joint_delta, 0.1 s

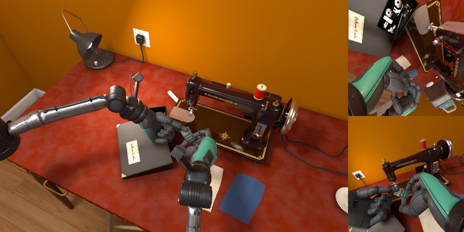R joints 37 58 3 111 62 -50 64, 652 -316 166, 48 67 -56, 86 -49 15, 12, tips 17 27 107, 18 65 108, 6 44 67, -10 40 60, -21 39 55. L joints 115 -14 -83 39 105 -55 148, 663 -290 178, 21 -97 -14, -8 -16 98, 0, tips 16 -39 124, 17 -51 125, 6 -44 67, -10 -42 59, -21 -41 53. Torso joints 95. Camera 266 -450 779, 57 27 -78, 42 -91 -1

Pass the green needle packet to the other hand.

R501500499500500500500488t500502498i501495498m500500498r500501498l500500499 L500518498528497502511500t500501500i500499500m500500500r500500500l501500501
